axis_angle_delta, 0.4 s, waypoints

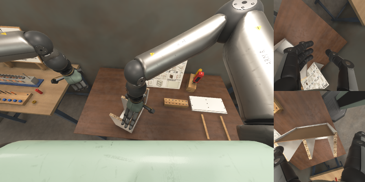R 332 12 322, 0 0 -100, -86 50 0, 126, tips 0 -102 125, 23 98 133, 0 102 129, -23 98 133. L 497 353 355, 24 8 -97, 87 43 25, 34, tips 0 26 145, 23 -25 147, 0 -25 147, -23 -25 146. Base. Head 0 57. Camera 122 12 855, 54 -1 -84, 0 -100 1

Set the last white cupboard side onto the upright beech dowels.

right position: 0.1 -0.5 0.0; rotation: 0.92 0.36 0.13 0.4; gripper: 12.6; index: 0.0 0.5 -0.5; middle: 0.0 0.0 0.0; ring: 0.0 0.4 -0.4
left position: 0.1 -0.5 0.1; rotation: 0.92 0.36 0.12 0.4; gripper: 3.4; thumb: 0.0 0.0 0.0; index: 0.0 0.0 0.0; middle: 0.0 0.1 0.0; ring: 0.0 0.0 0.0
base: 4.2 -8.2 -4.6
